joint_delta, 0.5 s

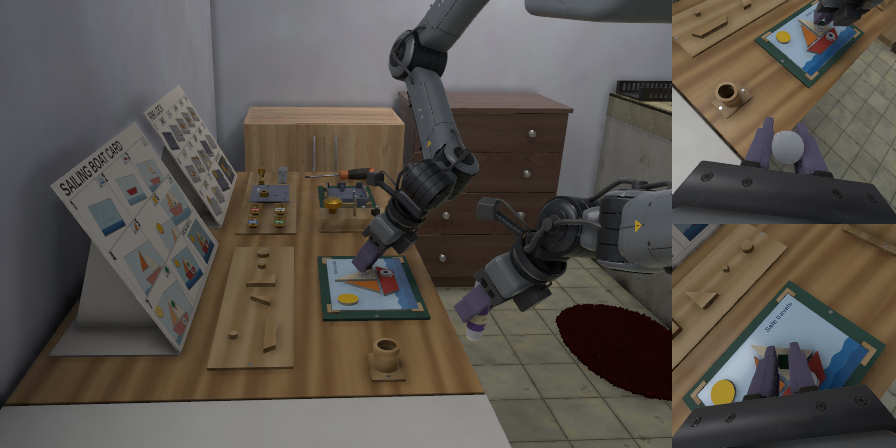R joints 31 38 -113 103 55 -86 -89, 294 -222 43, 43 -37 -82, -65 -76 0, 18. L joints 9 51 -96 122 25 -36 -161, 170 57 96, 36 -52 -77, -82 -57 0, 29. Torso joints 617. Base. Camera 423 813 508, -7 -93 -35, -100 6 2

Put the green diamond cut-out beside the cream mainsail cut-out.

R476496525480485520497498 L501500500500499500501487 B500500500
